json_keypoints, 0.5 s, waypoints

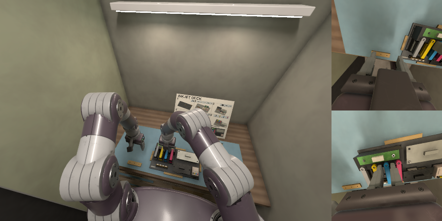R 408 77 93, 0 0 -100, -5 -100 0, 23. L 366 256 143, 0 0 -100, -4 -100 0, 60. Base. Camera 23 16 836, 70 13 -70, 18 -98 0
{"right": {"points": [408.8, 77.4, 212.8, 409.4, 98.3, 92.7, 407.5, 55.6, 92.9]}, "left": {"points": [366.5, 256.6, 263.2, 364.3, 216.6, 143.3, 367.5, 296.2, 143.1]}, "base": [0.0, 0.0, 0.000]}

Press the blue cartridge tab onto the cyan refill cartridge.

{"right": {"points": [404.0, 36.4, 251.9, 414.7, 74.2, 131.7, 392.7, -2.4, 132.0]}, "left": {"points": [366.7, 256.6, 262.8, 364.5, 216.7, 142.8, 367.7, 296.3, 142.7]}, "base": [0.0, -0.1, 0.000]}
